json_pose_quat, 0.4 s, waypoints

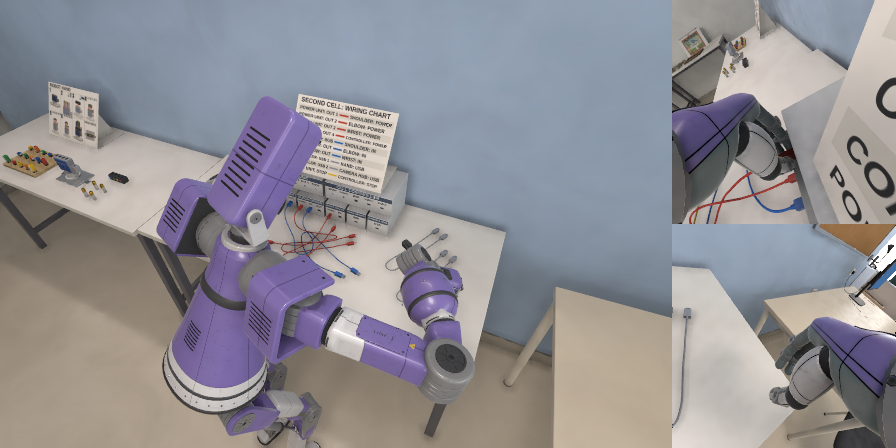R 469 -305 192, 8 6 -100, 78 -62 3, 25, tips 15 26 125, 24 67 125, 7 67 125, -10 40 66. L 503 559 124, 9 6 -99, 38 -92 -2, 8, tips 14 -35 124, 23 -57 125, 6 -59 125, -10 -43 56. Base. Camera -190 -595 1113, 48 54 -69, 72 -69 -3
{"right": {"position": [0.469, -0.305, 0.192], "rotation": [0.009, -0.899, -0.436, -0.047], "gripper": 0.025, "thumb": [0.015, 0.026, 0.125], "index": [0.024, 0.067, 0.125], "middle": [0.007, 0.067, 0.125], "ring": [-0.010, 0.040, 0.066]}, "left": {"position": [0.503, 0.559, 0.124], "rotation": [0.019, -0.979, -0.196, -0.052], "gripper": 0.008, "thumb": [0.014, -0.035, 0.124], "index": [0.023, -0.057, 0.125], "middle": [0.006, -0.059, 0.125], "ring": [-0.010, -0.043, 0.056]}, "base": [0.000, 0.000, 0.000]}

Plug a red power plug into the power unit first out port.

{"right": {"gripper": 0.026, "thumb": [0.015, 0.027, 0.125], "middle": [0.007, 0.066, 0.125]}, "left": {"position": [0.505, 0.559, 0.125], "rotation": [0.018, -0.979, -0.195, -0.052], "gripper": 0.000, "thumb": [0.018, -0.059, 0.114], "index": [0.021, -0.044, 0.120], "middle": [0.006, -0.049, 0.121]}}
